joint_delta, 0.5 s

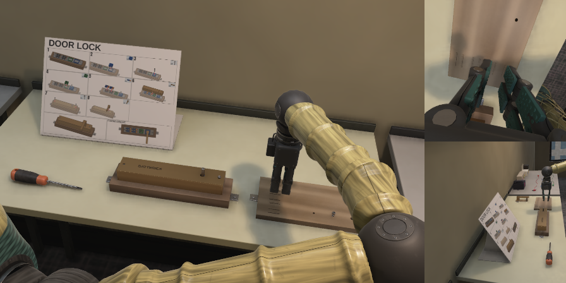R joints 149 66 28 109 -73 -79 113, 646 -499 93, 0 -1 -100, -100 -10 0, 24. Torso joints 519. Base. Camera -261 -536 910, 76 19 -62, 28 -96 5

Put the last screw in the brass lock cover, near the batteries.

R513562473405464466363500 B500500500
